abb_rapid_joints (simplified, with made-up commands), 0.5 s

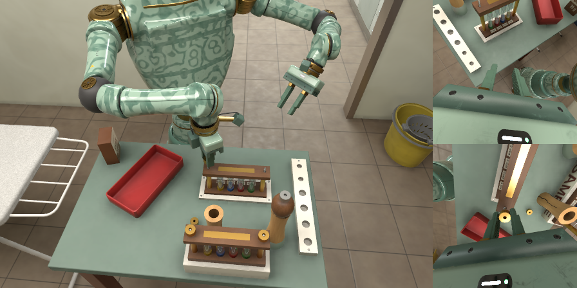R joints 87 23 -76 79 -142 123 -78, 532 -119 161, 0 0 -100, 100 0 0, 23. L joints 59 57 -50 111 -108 83 -54, 461 182 173, 16 -62 -77, -97 -26 0, 33. Torso joints 402. Base. Camera 1024 -295 808, -61 25 -75, 41 91 -3
T_ROB_R: MoveAbsJ [86.9,22.6,-76.4,79.2,-142.0,123.3,-77.9], v10, fine, tool0;
T_ROB_R: g_MoveTo 23.0;
T_ROB_L: MoveAbsJ [59.1,57.3,-49.9,111.4,-108.4,83.0,-54.0], v10, fine, tool0;
T_ROB_L: g_MoveTo 33.2;
Set_torso [402.3];
Set_base [0.0,0.0,0.0];

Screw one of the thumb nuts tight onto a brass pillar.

T_ROB_R: MoveAbsJ [85.8,22.5,-76.5,79.1,-142.1,122.2,-77.5], v30, fine, tool0;
T_ROB_R: g_MoveTo 20.2;
Set_base [0.1,0.0,0.0];
